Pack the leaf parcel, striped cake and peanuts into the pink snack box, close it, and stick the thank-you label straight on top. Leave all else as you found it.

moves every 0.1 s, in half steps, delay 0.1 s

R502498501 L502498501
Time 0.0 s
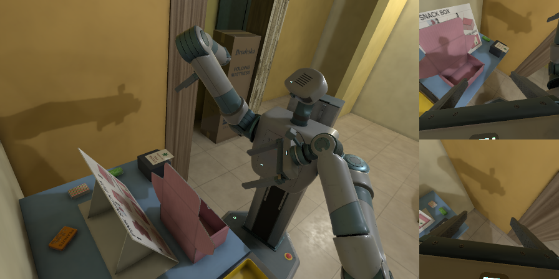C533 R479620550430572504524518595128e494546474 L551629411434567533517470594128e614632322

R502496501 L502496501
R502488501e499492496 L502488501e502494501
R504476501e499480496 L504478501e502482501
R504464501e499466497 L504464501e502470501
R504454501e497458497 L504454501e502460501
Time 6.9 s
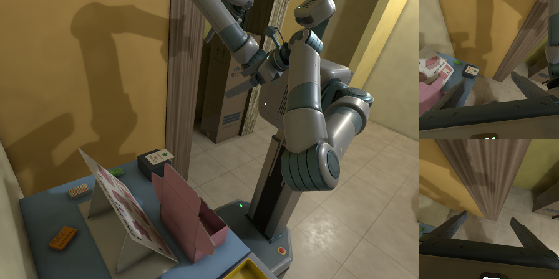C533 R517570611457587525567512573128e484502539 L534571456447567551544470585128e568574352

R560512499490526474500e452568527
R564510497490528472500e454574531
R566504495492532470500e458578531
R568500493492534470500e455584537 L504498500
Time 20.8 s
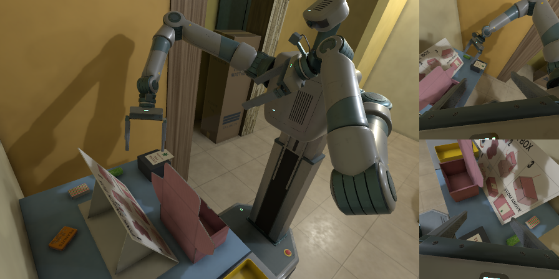C533 R456650448507581442401500487128e468546556 L545571439441567545534470589128e590573340

hold
hold
hold
R512494518494502501497
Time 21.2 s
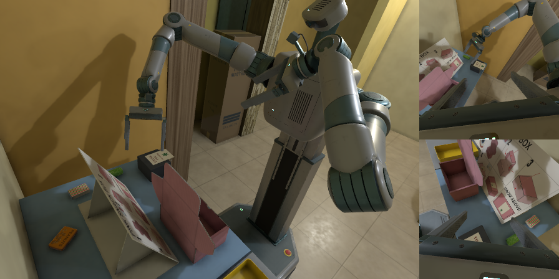C533 R455650449508581442401500488128e468546556 L545571440441567545534470589128e590573341

R521490541486506500490
R533484575474512499500
R543480592468514500492
R543480586470512500500e572570650
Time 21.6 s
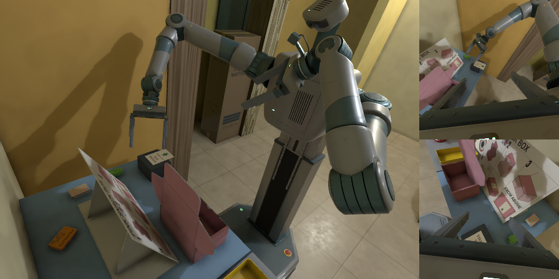C533 R458648457505575434400499492110e475552575 L545571440441567545534470589128e590573341

R538482567476510501500e567568619
R530486550480508499500e566574601
R528488546482506498500e580608603
R528488546482506498494e599648605
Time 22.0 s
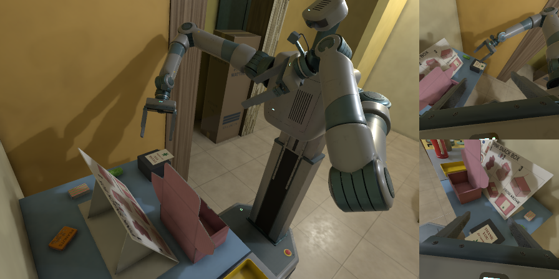C533 R464646469500564423400498499110e488566596 L545571440441567545534470589128e591574340

R530488552480508499500e617666596
R529486554480508499500e623654578
R529486558480508499500
R527484554482508500496
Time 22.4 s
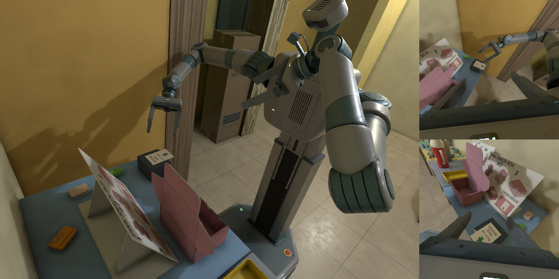C533 R468644478496554416400499503104e510594611 L545571440441567545534470589128e590574340

R527486554482508500500
R522488545484506500500
R514492530
hold
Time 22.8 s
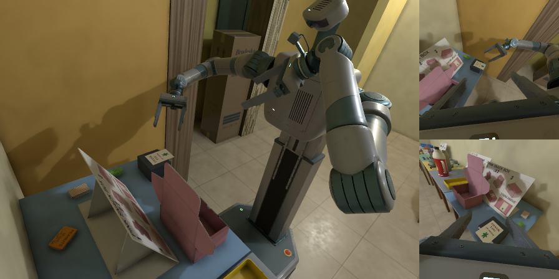C533 R472642487493545411400500508100e528608617 L545571440441567545534470589128e591574340

hold
hold
hold
hold
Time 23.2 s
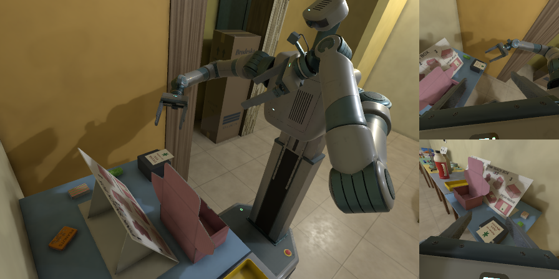C533 R473642488493544411400500508100e528608617 L545571440441567545534470589128e590574340

R491506493502506498497 L500510486498506502492
R472518482506514497494 L494524467493512505474
R449532469513522494500 L488540440491518507500
R436540462517526492496e393418470 L486552424489524509483
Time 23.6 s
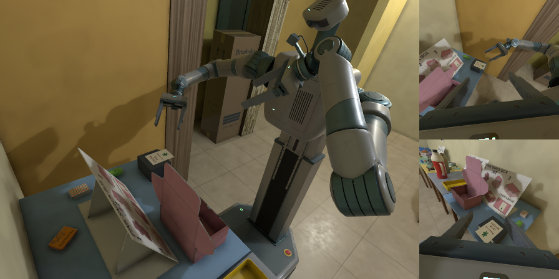C533 R470644486489546412401501513094e522603616 L544573437442567546538473588102e595581338

R440536464517524492500e398428463 L487550426489522509500
R451528472513520494500e422450466 L490542440491518507500
R462520479511518495500e440466468 L493530457491514507500
R468520486508516497500e446470467 L495526463491514505500
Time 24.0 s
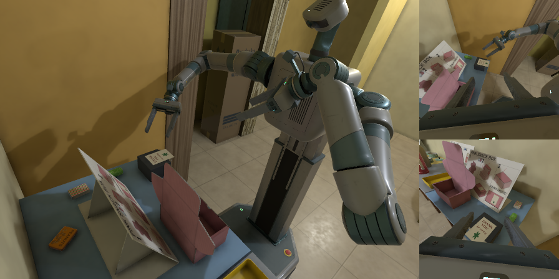C533 R459650480480555419404504526090e507593610 L541582424445568549551480584085e606594335

R468518486508516497496e454488466 L495526463493514505482
R466520484510516497500e472526470 L493528459493514505500
R464520481511516495500e488570468 L491530457493512505500
R464520479511516495500e500600466 L492530455493512505500
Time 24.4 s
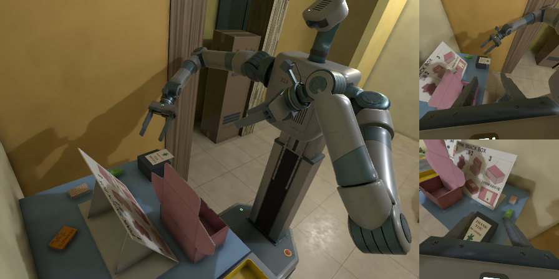C533 R453654477474560424407504536086e501596605 L539587418448568551558485580067e612600335

R466522480511516495500e503610458 L491530457493514505500
R461524477511518495496e503620444 L492532453491516507482
R446534469515524494500e492628418 L486546434489522509500
R430544461519530490495e475622392 L483558415487524510491
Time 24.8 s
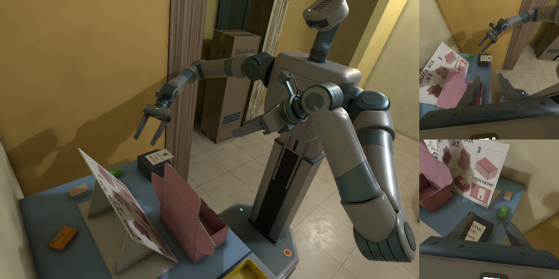C533 R446659474468565431411505545082e501616596 L537593410450569553566491575049e618606335

R421550454521534491500 L478568402487524508500
R419552453524536489496 L477570396489518507500
R423550458524536489500 L477570398
R430550463521534491500 L477570398
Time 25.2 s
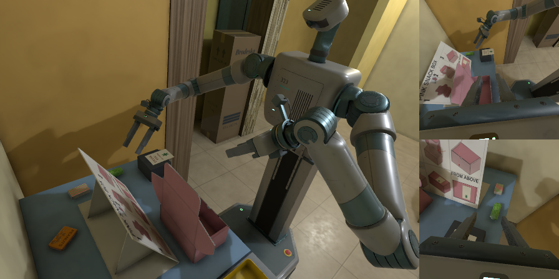C533 R433667467462574445420504561073e496629579 L533603395454570554575498566040e624611336

R438552464517526494500 L478570400498500502500
R448558467510518497500 L476570400
R461556473 L476568400
R474550483502504500500 L474568400
